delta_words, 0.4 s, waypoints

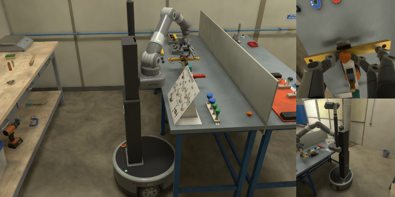R 333 919 2328, 0 100 0, 98 0 -22, 32, tips 0 -30 176, 30 95 176, 0 25 178, -30 102 174. Base. Camera 1078, -1 51 86, 100 1 0

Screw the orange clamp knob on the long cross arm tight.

R right 1 up 33 near 5 tipaway 0 open 22t500491500i500521487m500513500r500514490 B500500500
